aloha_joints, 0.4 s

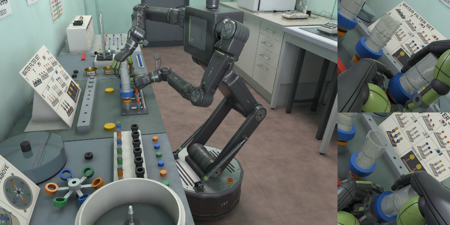R joints 93 62 -108 130 46 -59 68, 429 -192 891, 1 0 -100, 97 25 1, 68, tips 15 5 124, 21 88 125, 4 88 126, -12 88 122, -27 90 109. L joints 24 -2 -79 93 -53 -71 160, 424 -184 857, 61 -76 -22, -78 -63 1, 28, tips 15 -18 124, 19 -77 126, 6 -44 67, -10 -40 60, -21 -40 54. Torso joints 390. Base. Camera 822 1194 1409, -38 -80 -47, -90 43 1
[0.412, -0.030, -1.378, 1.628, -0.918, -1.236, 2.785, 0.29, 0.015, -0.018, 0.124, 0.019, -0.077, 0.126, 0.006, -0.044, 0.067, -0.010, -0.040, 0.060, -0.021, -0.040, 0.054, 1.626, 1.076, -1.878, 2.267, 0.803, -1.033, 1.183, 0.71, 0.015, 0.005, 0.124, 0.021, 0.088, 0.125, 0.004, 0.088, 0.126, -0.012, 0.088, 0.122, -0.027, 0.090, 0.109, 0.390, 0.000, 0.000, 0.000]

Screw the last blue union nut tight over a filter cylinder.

[0.413, -0.026, -1.377, 1.634, -0.920, -1.237, 2.780, 0.13, 0.018, -0.052, 0.114, 0.020, -0.042, 0.114, 0.006, -0.044, 0.063, -0.010, -0.041, 0.056, -0.021, -0.041, 0.053, 1.626, 1.073, -1.878, 2.265, 0.805, -1.034, 1.183, 0.71, 0.015, 0.006, 0.124, 0.022, 0.088, 0.125, 0.004, 0.088, 0.126, -0.012, 0.089, 0.122, -0.027, 0.090, 0.109, 0.390, 0.000, 0.000, 0.000]
